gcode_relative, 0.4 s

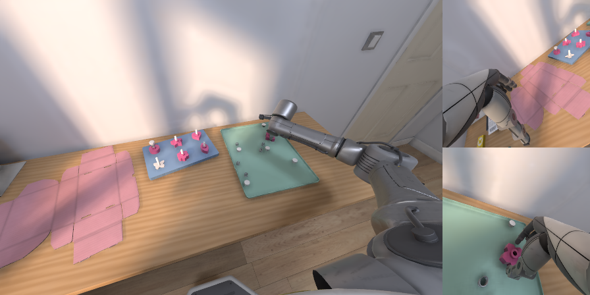R 722 -450 35, 0 0 -100, 88 -47 0, 35, tips 13 15 134, 16 85 136, 7 47 80, -11 43 71. L 380 500 325, 0 0 -100, -100 0 0, 104, tips 9 10 133, 25 -112 135, 7 -113 135, -11 -113 131. Base. Head -15 44. Camera 133 -20 596, 69 -18 -70, -26 -97 0

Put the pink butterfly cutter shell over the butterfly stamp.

T1 G91 G1 X-0.9 Y0.0 Z-10.9 A0.0 B0.2 C0.0 S27.1
T1 M100 (thumb) -0.6 3.5 0.0
T1 M100 (index) -0.1 -7.8 0.0
